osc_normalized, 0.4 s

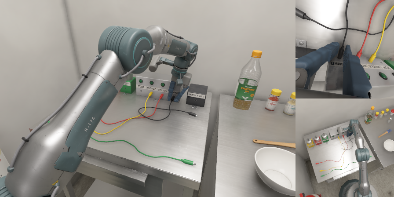R 630 -346 40, 8 18 -98, 32 93 20, 17. Base. Camera -136 -248 481, 86 2 -50, 2 -100 0

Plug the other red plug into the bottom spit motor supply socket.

[-0.071, 0.380, 0.197, 0.020, 0.025, 0.203, 0.63, 0.000, 0.000, 0.000]
